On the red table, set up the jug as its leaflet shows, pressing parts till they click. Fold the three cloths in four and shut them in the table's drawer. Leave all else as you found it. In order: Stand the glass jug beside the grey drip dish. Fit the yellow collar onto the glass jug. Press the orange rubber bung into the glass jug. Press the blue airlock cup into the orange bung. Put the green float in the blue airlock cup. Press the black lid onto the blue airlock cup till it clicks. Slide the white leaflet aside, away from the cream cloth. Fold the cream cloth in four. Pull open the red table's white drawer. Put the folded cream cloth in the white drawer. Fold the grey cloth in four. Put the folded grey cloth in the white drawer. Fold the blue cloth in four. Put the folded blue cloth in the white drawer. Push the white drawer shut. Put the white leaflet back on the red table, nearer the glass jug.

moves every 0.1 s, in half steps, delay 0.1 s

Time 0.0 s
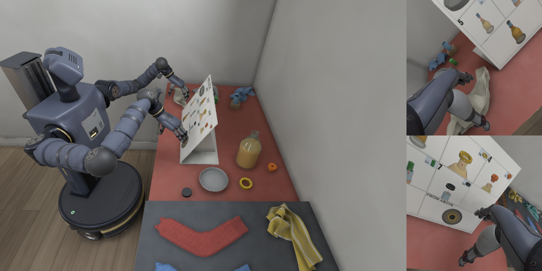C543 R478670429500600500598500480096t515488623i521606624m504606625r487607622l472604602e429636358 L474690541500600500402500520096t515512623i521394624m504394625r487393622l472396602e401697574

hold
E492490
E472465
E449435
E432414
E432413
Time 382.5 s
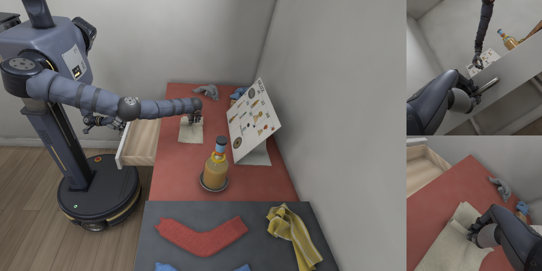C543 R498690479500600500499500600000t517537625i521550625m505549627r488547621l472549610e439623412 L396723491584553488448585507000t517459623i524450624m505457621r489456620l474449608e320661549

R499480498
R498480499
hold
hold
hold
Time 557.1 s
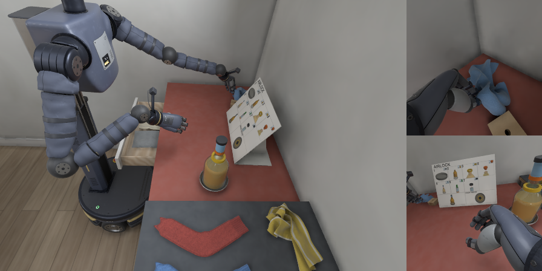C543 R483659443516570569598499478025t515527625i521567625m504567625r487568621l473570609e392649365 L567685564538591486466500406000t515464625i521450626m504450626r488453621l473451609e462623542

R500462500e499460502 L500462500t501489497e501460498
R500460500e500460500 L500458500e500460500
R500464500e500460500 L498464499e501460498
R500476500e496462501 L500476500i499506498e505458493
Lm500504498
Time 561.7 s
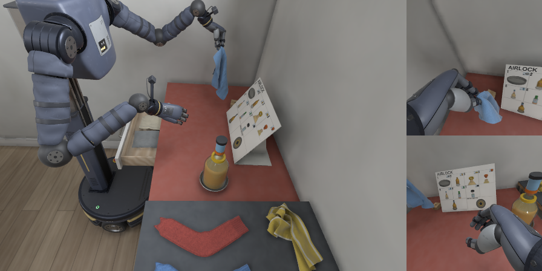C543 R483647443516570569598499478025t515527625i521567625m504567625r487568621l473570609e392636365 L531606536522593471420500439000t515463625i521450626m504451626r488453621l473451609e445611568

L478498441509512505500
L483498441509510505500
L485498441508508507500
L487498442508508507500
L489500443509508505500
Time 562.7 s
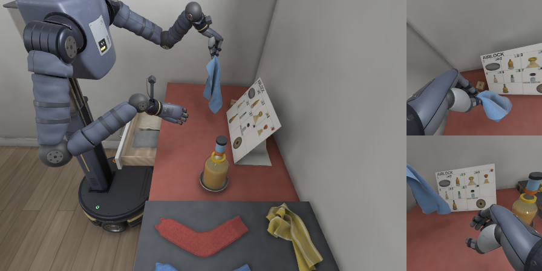C543 R483647443516570569598499478025t515527625i521567625m504567625r487568621l473570609e392636365 L523606506508598484412500453000t515462625i521450626m504451626r488453621l473451609e458608553

L497500454508506503500
L497502456507504505500
L498500459505504504500e519482477
L498500463506504502500e519476490
L499500478e512482496
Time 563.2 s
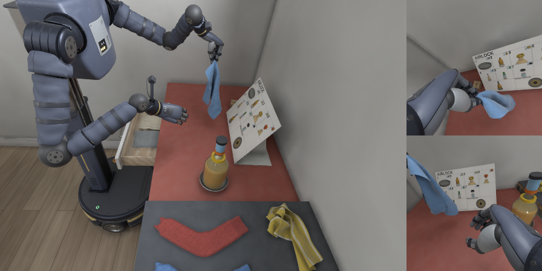C543 R483647443516570569598499478025t515527625i521567625m504567625r487568621l473570609e392636365 L522606493504599490410500457000t515462625i521450626m504451626r488453621l473451609e464605545

hold
hold
hold
hold
hold
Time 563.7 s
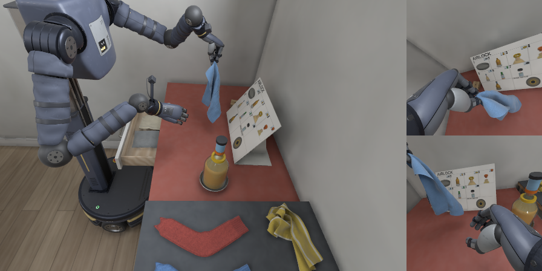C543 R483647443516570569598499478025t515527625i521567625m504567625r487568621l473570609e392636365 L522606491504600492409500458000t515462625i521450626m504451626r488453621l473451609e465603544

hold
hold
hold
hold
hold
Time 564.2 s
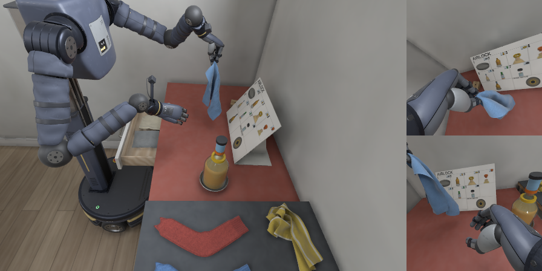C543 R483647443516570569598499478025t515527625i521567625m504567625r487568621l473570609e392636365 L522606491504600492409500458000t515462625i521450626m504451626r488453621l473451609e465603544

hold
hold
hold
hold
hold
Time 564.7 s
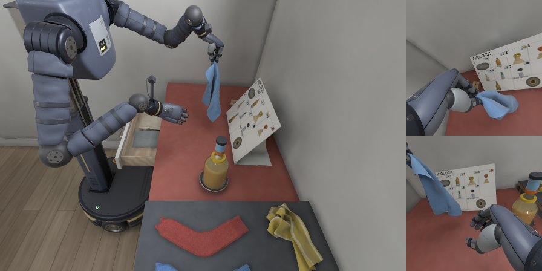C543 R483647443516570569598499478025t515527625i521567625m504567625r487568621l473570609e392636365 L522606491504600492409500458000t515462625i521450626m504451626r488453621l473451609e465603544

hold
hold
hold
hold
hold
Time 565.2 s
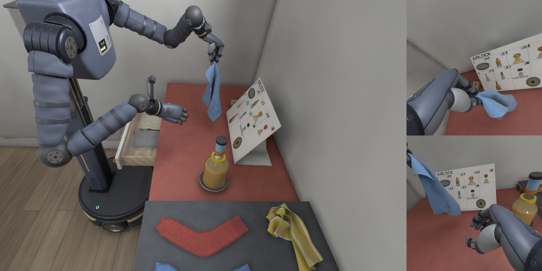C543 R483647443516570569598499478025t515527625i521567625m504567625r487568621l473570609e392636365 L522606491504600492409500458000t515462625i521450626m504451626r488453621l473451609e465603544

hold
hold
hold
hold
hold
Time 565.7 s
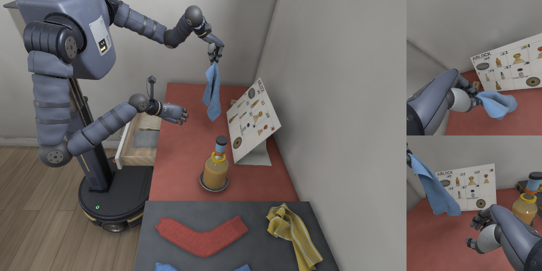C543 R483647443516570569598499478025t515527625i521567625m504567625r487568621l473570609e392636365 L522606491504600492409500458000t515462625i521450626m504451626r488453621l473451609e465603544

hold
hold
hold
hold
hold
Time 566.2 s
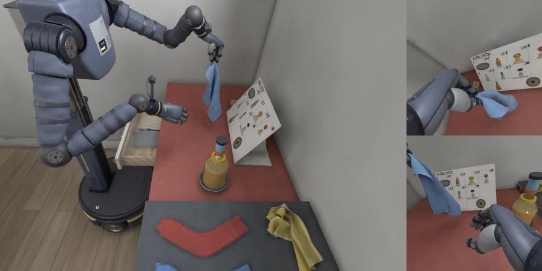C543 R483647443516570569598499478025t515527625i521567625m504567625r487568621l473570609e392636365 L522606491504600492409500458000t515462625i521450626m504451626r488453621l473451609e465603544

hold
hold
Re518484474
Re537466450
Re544456441
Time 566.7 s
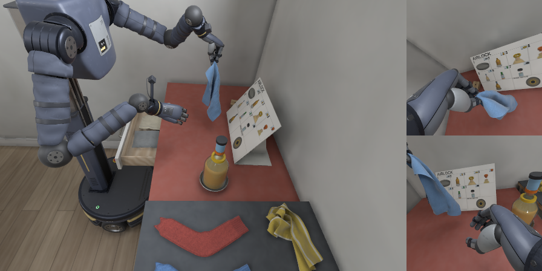C543 R483647443516570569598499478025t515527625i521567625m504567625r487568621l473570609e393635363 L522606491504600492409500458000t515462625i521450626m504451626r488453621l473451609e465603544

Re546454448
Re547454453
Re546454459
Re544454465
Re543456469
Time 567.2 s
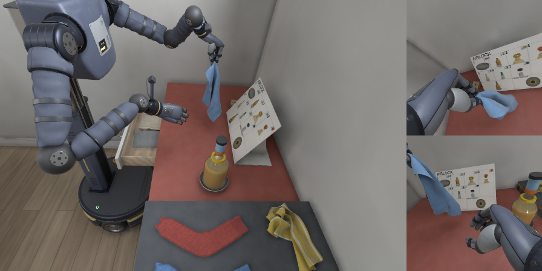C543 R483647443516571569598499478025t515527625i521567625m504567625r487568621l473570609e405623349 L522606491504600492409500458000t515462625i521450626m504451626r488453621l473451609e465603544

Re544456473
Re542456477
Re540458483
Re540458484
R499498502500500500500e531468490
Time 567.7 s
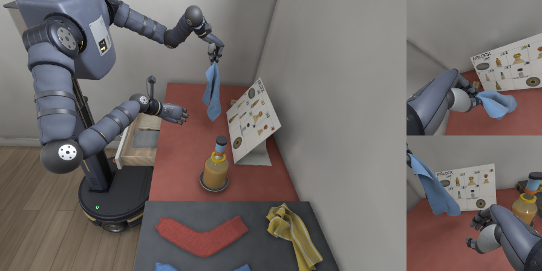C543 R483647443516570569598499478025t515527625i521567625m504567625r487568621l473570609e416611343 L522606491504600492409500458000t515462625i521450626m504451626r488453621l473451609e465603544

R500494506500502494500e515492501
R501492509498502487500
R502490511497502484500
R504490512498504482500
R504490512498504482500
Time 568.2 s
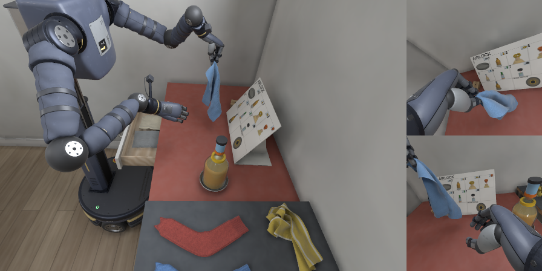C543 R484646445523570568597491477025t515527625i521567625m504567625r487568621l473570609e420610343 L522606491504600492409500458000t515462625i521450626m504451626r488453621l473451609e465603544

R503488514498504482500
R505486515497504480500
R505488515497504478500
R505488515497504478500
R503488516497504478500
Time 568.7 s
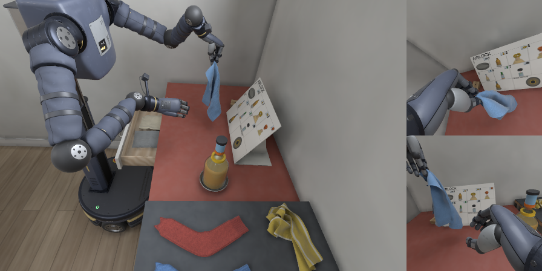C543 R486642448538566565593473474025t515527625i521567625m504567625r487568621l473570609e418617347 L522606491504600492409500458000t515462625i521450626m504451626r488453621l473451609e465603544

R503488516497504478500e497522520
R505488517498504476500
R507488517498504476500
R507488517496504475500
R507486517497504473500
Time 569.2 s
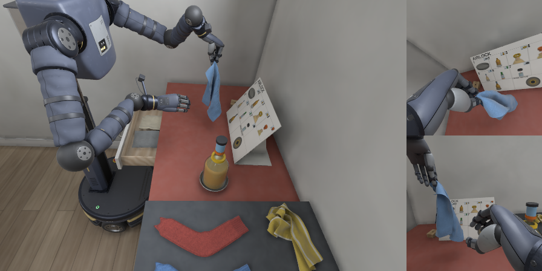C543 R488639453553558562584453471025t515527625i521567625m504567625r487568621l473570609e416623353 L522606491504600492409500458000t515462625i521450626m504451626r488453621l473451609e465603544

R506486519497504473500
R506488519497504473500
R507488517499506474500e504518525
R507488517497506473500e506516525
R508488518497504473500e506516525
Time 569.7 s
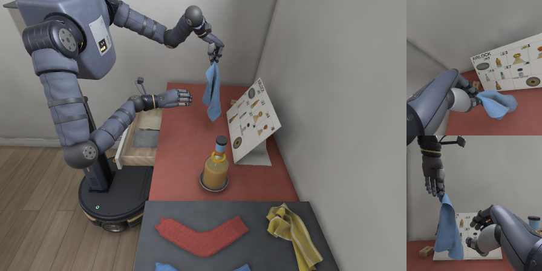C543 R490635457569544558568433470025t515527625i521567625m504567625r487568621l473570609e416630360 L522606491504600492409500458000t515462625i521450626m504451626r488453621l473451609e465603544

R508488518497504473500e508516526
R508488518497504473500
R508488518497506473500
R508490518497506473500
R508490518497504473500
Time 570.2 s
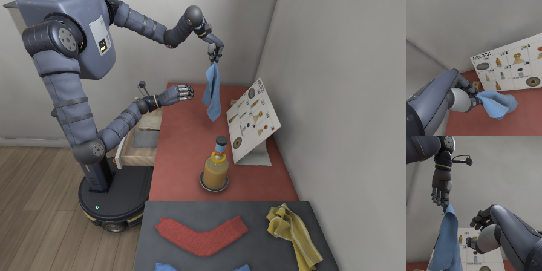C543 R493631462580527553548418470025t515527625i521567625m504567625r487568621l473570609e418634368 L522606491504600492409500458000t515462625i521450626m504451626r488453621l473451609e465603544

R508490518497504473500
R506490519497504473500
R507490517497504473500
R509490516496504475500
R511492517496504475500e529500527
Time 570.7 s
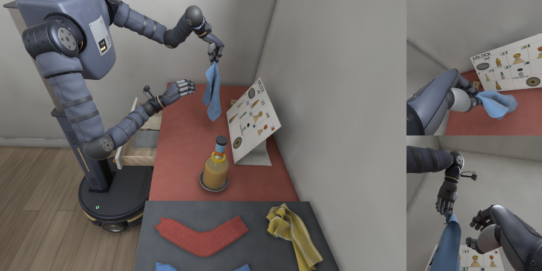C543 R495627466587507549524407471025t515527625i521567625m504567625r487568621l473570609e422636375 L522606491504600492409500458000t515462625i521450626m504451626r488453621l473451609e465603544

R509492516496504475500e536496525
R509494516498504476500e531496526
R509494516498504476500
R509492516497504478500
R507494515497504478500
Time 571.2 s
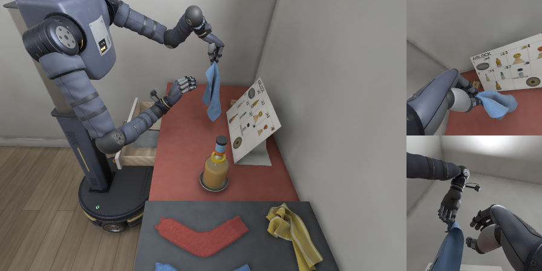C543 R498624471588488546501404473025t515527625i521567625m504567625r487568621l473570609e430636383 L522606491504600492409500458000t515462625i521450626m504451626r488453621l473451609e465603544

R508494513497504478500
R510494514497504480500
R510494514497504480500
R509496512497504480500
R507496511498504482500
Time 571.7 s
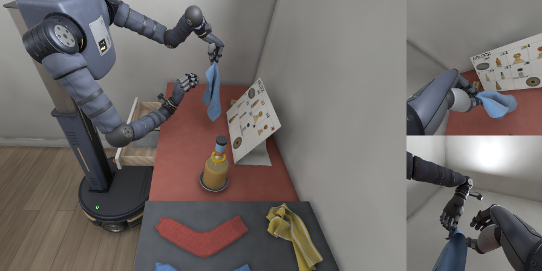C543 R500622475586472543480405476025t515527625i521567625m504567625r487568621l473570609e435635390 L522606491504600492409500458000t515462625i521450626m504451626r488453621l473451609e465603544

R509496512498504482500
R507496511497502484500
R507496509497502484500
R506496506498502487500
hold
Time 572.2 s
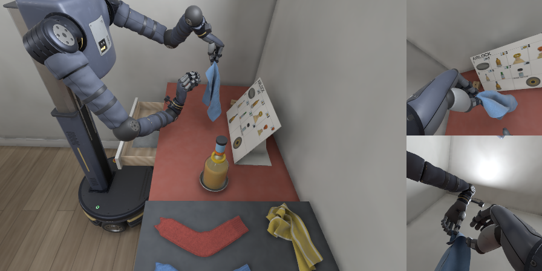C543 R502621477581459541464409479025t515527625i521567625m504567625r487568621l473570609e440634397 L522606491504600492409500458000t515462625i521450626m504451626r488453621l473451609e465603544

R499498502
L498500499
hold
R499502497501500503500 L500500500500502500500
R493508495504498506500 L500498500500508500500
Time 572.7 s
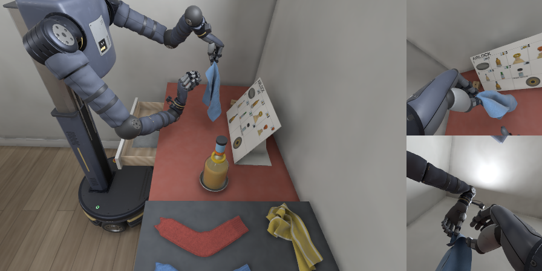C543 R502620478580456541461410480025t515527625i521567625m504567625r487568621l473570609e441633398 L522606491504600492409500458000t515462625i521450626m504451626r488453621l473451609e465603544

R489514494507498511500 L500496500500514500500
R486516493510498514500 L498496499500518500500
R484516490512498515500 L499496497500520500500
R484518490512498515500 L501498498498520499500
R484518490512496515500 L501498498498520499500
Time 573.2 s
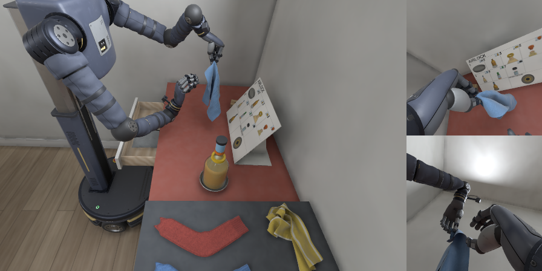C543 R500624476584462539471408473025t515527625i521567625m504567625r487568621l473570609e436636397 L522606491503600491404500471000t515462625i521450626m504451626r488453621l473451609e464603546

R483520490511496517500 L500496500499520502500
R483520490513496517500 L500496500499522502500
R483520490513498517500 L501496498498524499500
R483520490513498517500 L499496497498524499500
R483524488514496520500 L498496499500526500500
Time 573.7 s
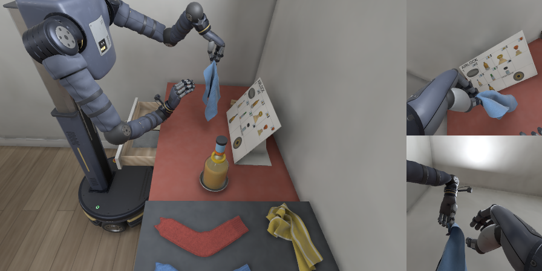C543 R495630473588471538486409461025t515527625i521567625m504567625r487568621l473570609e430639396 L522605490500599490400500491000t515462625i521449626m504451626r488453621l473451609e463603550

R483522488514496520500 L500498500500526500500
R483522488514496520500 L501498498498526499500
R484524490514496520500 L501496496498526499500
R485524488516496521500 L501494498500526500500
R485524488516496521500 L500494500500526500500
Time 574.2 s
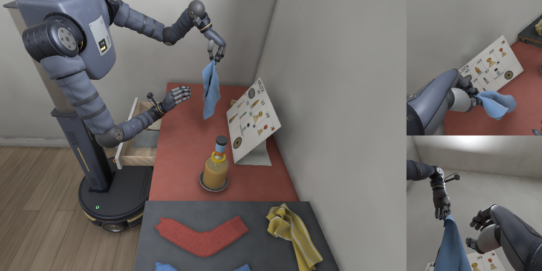C543 R491636470591482539505414449025t515527625i521567625m504567625r487568621l473570609e423642393 L522604490498599490401500515000t515462625i521449626m504451626r488453621l473451609e461602553

R487524489516496521500 L501496498497528501500
R489524490515496522500 L499498497497528501500
R491524490515496522500 L499496497500528500500
R493522491516496521500 L501496498500526500500
R493524489515496522500 L501496498500526500500
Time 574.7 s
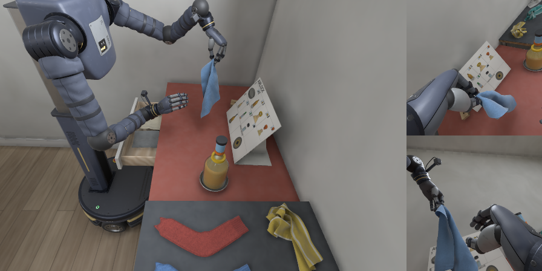C543 R488644467591495541524425438025t515527625i521567625m504567625r487568621l473570609e416643391 L522603489495599490408499540000t515462625i521449626m504451626r488453621l473451609e461601555

R495524490515496522500 L501496498498526499500
R497524490515496522500 L501494498498526499500
R498522493516496521500 L501496498500526500500
R500522494516494521500 L501496498500526500500
R501522492514496520500 L501496498499524502500
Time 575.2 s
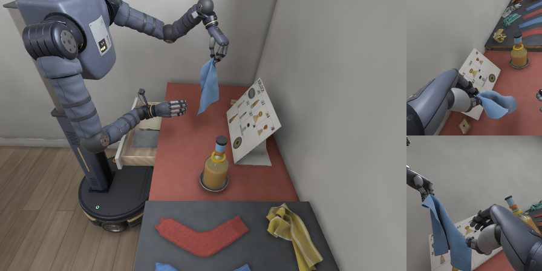C543 R487650465589507545540442429025t515527625i521567625m504567625r487568621l473570609e411644389 L522602489493599491421500561000t515462625i521449626m504451626r488453621l473451609e462600555

R501522492513496522500 L499496497499522502500
R503520492513496522500 L499498497500522500500
R502520494514496520500 L501498498500522500500
R504520495514496520500 L501496498498520499500
R505520493514496520500 L500496500498518499500
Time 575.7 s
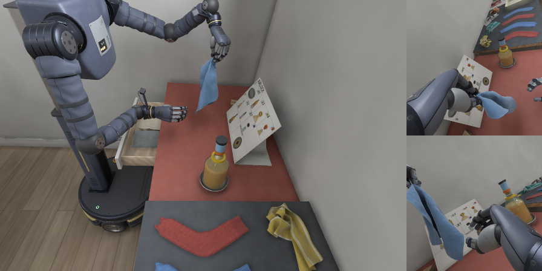C543 R487657463585518550553461424025t515527625i521567625m504567625r487568621l473570609e408644386 L522601488490599493436499577000t515462625i521449626m504451626r488453621l473451609e463598554

R505520493513496517500 L500496500500518500500
R504518495513496517500 L499498497500516500500
R506516496513496517500 L499498497500514500500
R506516496511496517500 Li499511496
R506516496511498517500e506496489
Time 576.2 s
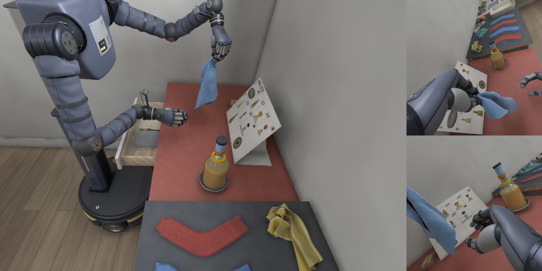C543 R488662462579525556561481423025t515527625i521567625m504567625r487568621l473570609e407643383 L522601488490599494449500586000t514462625i521449626m504451626r488453621l473451609e465597553

R504516495510498514500
R505514498510498514500 L500500500
R505512498510498514500
R503510497507498511500
hold
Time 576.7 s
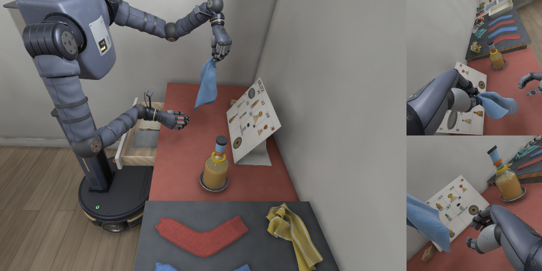C543 R490667461574530560564498423025t515527625i521567625m504567625r487568621l473570609e407642381 L522601488489599494450500587000t515462625i521450626m504451626r488453621l473451609e465597553

hold
hold
hold
R505500504503494499500
R509498510503488499500e500498494
R512498515503484497500e498498495
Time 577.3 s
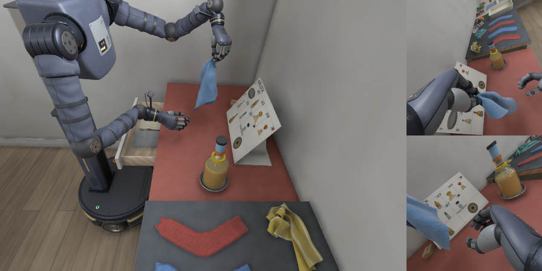C543 R490667462572530563566500425025t515527625i521567625m504567625r487568621l473570609e408642380 L522601488490599494450500587000t515462625i521450626m504451626r488453621l473451609e465597553

R511496517503482497500e499498496
R513496517503482497500e499498496
R513496517505480498500e496500499
R512498519505480498500e493502502
R515498518503480497500e494502504
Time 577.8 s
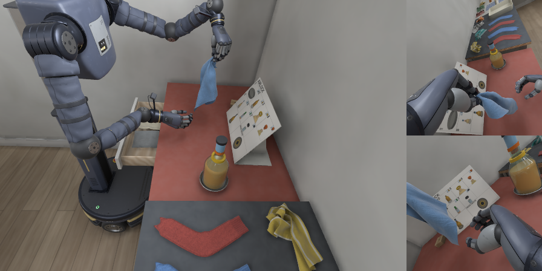C543 R493666467561526575577501436025t515527625i521567625m504567625r487568621l473570609e407642379 L522601488489599494450500587000t515462625i521450626m504451626r488453621l473451609e465597553

R514496520504480495500e498502506
R513496517506482496500e498504506
R512498515503484497500e495506509
R509498512503488499500e492504512
R504498506e493502508
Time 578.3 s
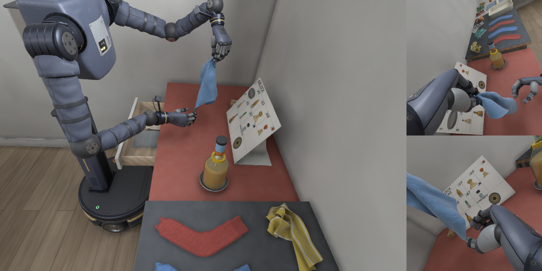C543 R497666472548521585587500451025t515527625i521567625m504567625r487568621l473570609e406643381 L522601488489599494450500587000t515462625i521450626m504451626r488453621l473451609e465597553

R501498503500498500500e497502503
R499500502500498500500
R500500500
hold
hold
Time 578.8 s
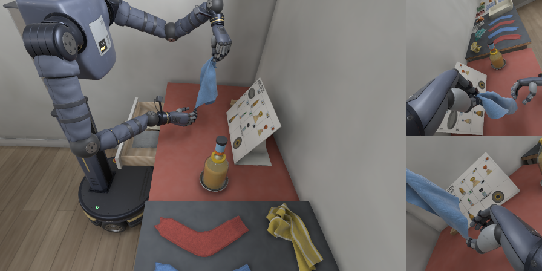C543 R497665473545521587589500454025t515527625i521567625m504567625r487568621l473570609e405643382 L522601488489599494450500587000t515462625i521450626m504451626r488453621l473451609e465597553

hold
R502504505
R507510511e494508521
R510512514e489510530
R507512515e489510532
R508506518e493508531
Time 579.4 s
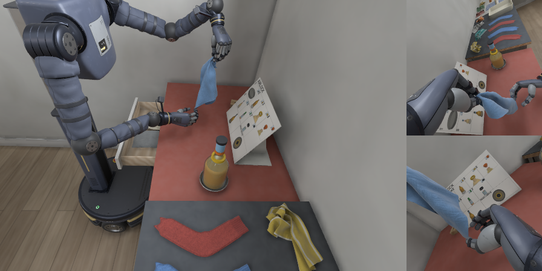C543 R499667475545521587589500454025t515527625i521567625m504567625r487568621l473570609e404644385 L522601488489599494450500587000t515462625i521450626m504451626r488453621l473451609e465597553

R508502520e496508530
R510502519e498506529
R510502519e501506528
R510500520
R508502518
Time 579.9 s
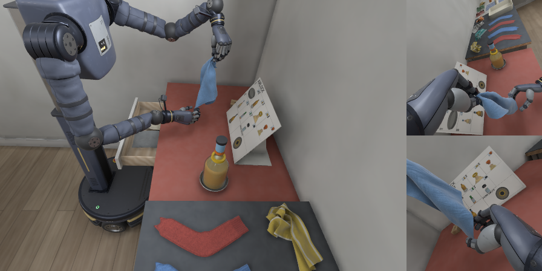C543 R501668480545521587589500454025t515527625i521567625m504567625r487568621l473570609e403646394 L522601488489599494450500587000t515462625i521450626m504451626r488453621l473451609e465597553

R504500512
hold
R500500500
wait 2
R500494500
R500490500
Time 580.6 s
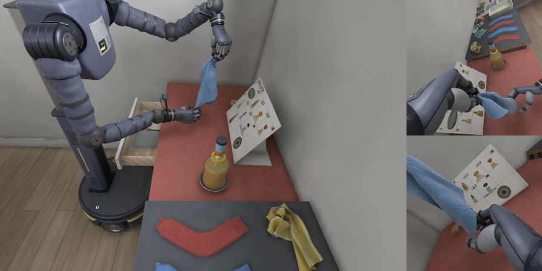C543 R502668483545521587589500454025t515527625i521567625m504567625r487568621l473570609e404647396 L522601488489599494450500587000t515462625i521450626m504451626r488453621l473451609e465597553

R500492500
hold
hold
hold
Rt500506500i500496500m500495500r500496500l500495500
hold
